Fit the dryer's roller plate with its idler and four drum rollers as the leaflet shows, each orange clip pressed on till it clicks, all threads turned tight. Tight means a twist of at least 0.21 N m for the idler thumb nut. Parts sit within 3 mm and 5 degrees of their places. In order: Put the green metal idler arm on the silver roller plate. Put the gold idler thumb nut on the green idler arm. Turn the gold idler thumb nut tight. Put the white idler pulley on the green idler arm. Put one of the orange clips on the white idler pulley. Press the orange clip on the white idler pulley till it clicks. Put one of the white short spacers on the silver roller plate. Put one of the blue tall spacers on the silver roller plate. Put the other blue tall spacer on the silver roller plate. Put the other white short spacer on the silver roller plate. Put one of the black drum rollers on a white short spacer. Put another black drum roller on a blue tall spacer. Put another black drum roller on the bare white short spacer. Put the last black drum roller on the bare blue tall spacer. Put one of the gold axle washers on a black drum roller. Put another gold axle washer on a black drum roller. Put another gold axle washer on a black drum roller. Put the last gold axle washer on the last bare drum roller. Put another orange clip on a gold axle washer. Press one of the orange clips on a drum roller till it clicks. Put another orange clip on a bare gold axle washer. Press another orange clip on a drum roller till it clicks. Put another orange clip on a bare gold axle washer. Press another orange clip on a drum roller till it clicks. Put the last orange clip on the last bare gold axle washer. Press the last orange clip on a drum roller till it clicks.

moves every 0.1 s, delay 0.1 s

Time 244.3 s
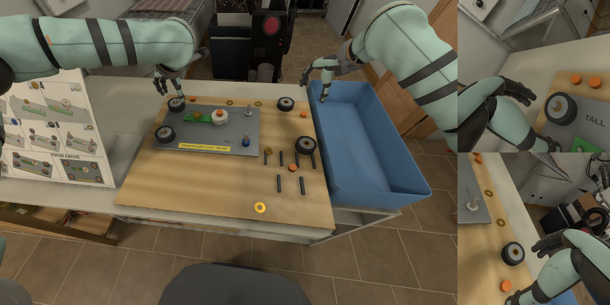C555 R557583358500600499462501592070t513498605i518581605m503581605e603561276 L455584360501600502577501436068t513501605i518421606m503420606e415527301 E507542

R480531536 L512469467498532500500
R484523529 L513472465499531500500
R489515519 L513475464499531500500
R495506509 L511482469499532500500
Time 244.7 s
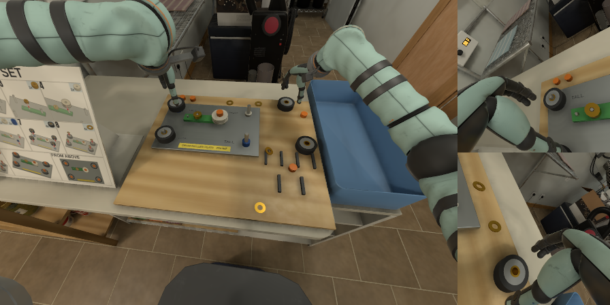C555 R549595372500600498462501592070t513498605i518581605m503581605e588565284 L461571345500600501538501407069t513502605i518420606m503420606e402522293 E507542

L509490477499530500500
R500499499 L505495488499518500500
L502498496499506500500
hold
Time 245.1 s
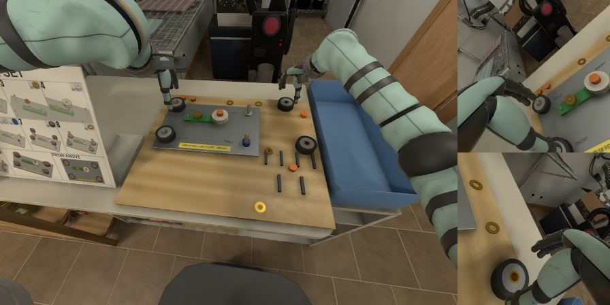C555 R549596374500600500462500592070t513498605i518581605m503581605e585565286 L463568338500600501504501400069t513502605i518420606m503420606e394523287 E507542

hold
hold
hold
R501498498
L502498499
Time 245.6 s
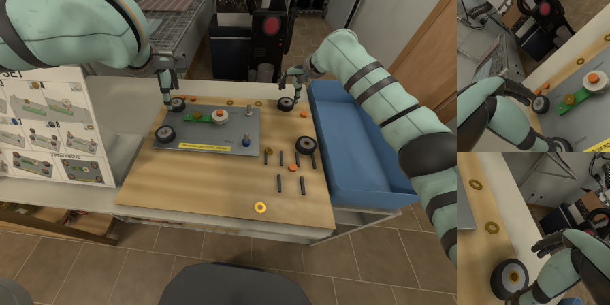C555 R549597374500600500462500592070t513498605i518581605m503581605e585566286 L464568337500600500504500400069t513502605i518420606m503420606e394523287 E507542

R501498498
hold
hold
hold
R500508499t500504500i500495500m500495500
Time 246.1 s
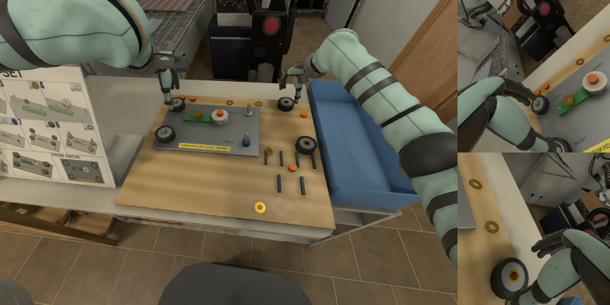C555 R549597374500600500462500592070t513498605i518581605m503581605e585566286 L464568337500600500504500400069t513502605i518420606m503420606e394523287 E507542

R500518498
R500519498t500504500i500495500m500495500 L500499499
R500515499t500504500i500495500m500495500
R500511498t500504500i500495500m500495500
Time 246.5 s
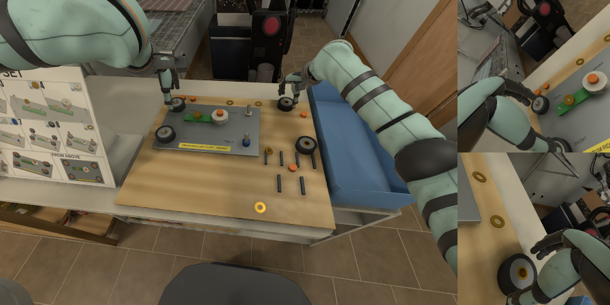C555 R549603374500600500462500592062t513502605i518576605m503576605e584569285 L464568338500600500504500400069t513502605i518420606m503420606e394523287 E507542

R500507498i500495500m500495500
Rt500504500i500495500m500495500
Rt499500500i499500500m500495500
Ri500499500m500499500
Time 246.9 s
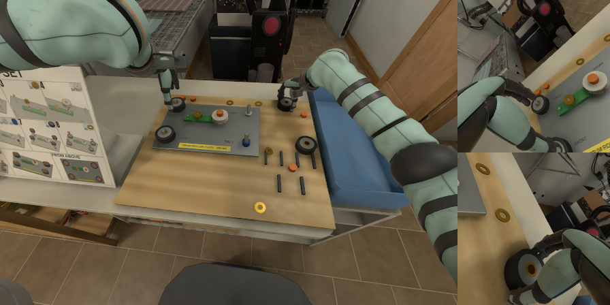C555 R549607374500600500462500592054t513505605i518572605m503571605e584571285 L464568337500600500504500400069t513502605i518420606m503420606e394523287 E507542

Rt500505500i500497500
Rt501510500i500494500m500499500
Rt501512500i500493500m500497500
Ri500492500m500496500
Rt500511499
Rm500496499
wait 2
R500499499
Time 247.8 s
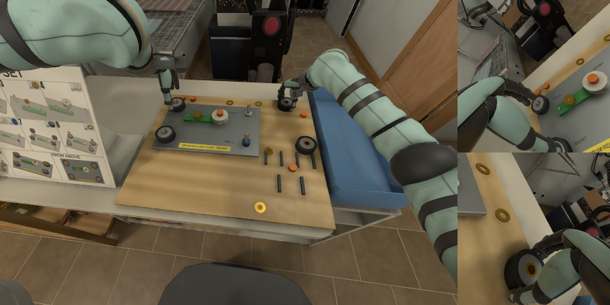C555 R549607374500600500462500592052t513506604i518570606m503570605e584571285 L464568338500600500504500400069t513502605i518420606m503420606e394523287 E507542

hold
R500499498
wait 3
R497494497
R493489496
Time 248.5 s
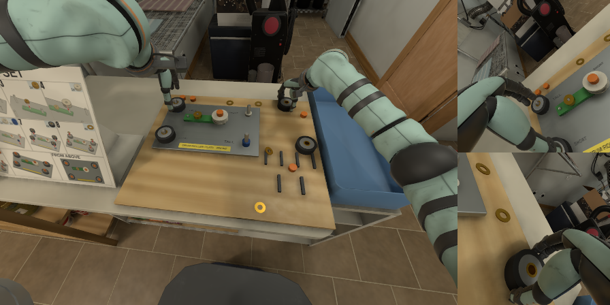C555 R549607374500600500462500592051t513506604i518570606m503570605e584571285 L464568338500600500504500400069t513502605i518420606m503420606e394523287 E507542

R485483493
R477479490
R471477487
R466477486
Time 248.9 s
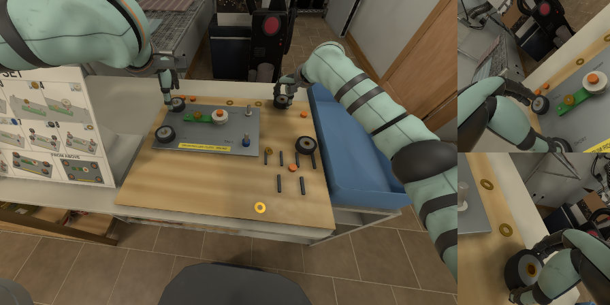C555 R542601372500600500462500592052t513506604i518570606m503570605e584569285 L464568337500600500504500400069t513502605i518420606m503420606e394523287 E507542

R464479485
R463481485
R464485485
R466488486
